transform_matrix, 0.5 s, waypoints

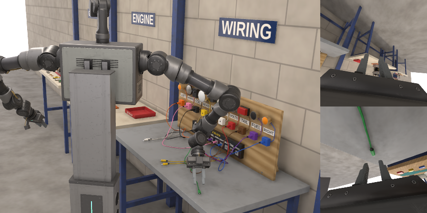R -32 -486 57, -63 -10 -77, 16 -99 -1, 30. L 383 487 137, 69 -18 -71, 26 97 0, 30. Base. Camera -1596 -484 865, 95 12 -27, 13 -99 3
right matrix: 0.756 0.165 -0.633 -0.032 0.131 -0.986 -0.101 -0.486 -0.641 -0.007 -0.767 0.057; gripper: 0.030
left matrix: -0.682 0.256 0.685 0.383 0.181 0.967 -0.181 0.487 -0.709 0.001 -0.706 0.137; gripper: 0.030
base: 0.000 0.000 0.000

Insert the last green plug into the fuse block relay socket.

right matrix: 0.754 0.172 -0.634 -0.032 0.129 -0.985 -0.114 -0.488 -0.644 0.004 -0.765 0.017
left matrix: -0.682 0.256 0.685 0.383 0.180 0.967 -0.181 0.487 -0.709 0.000 -0.705 0.137
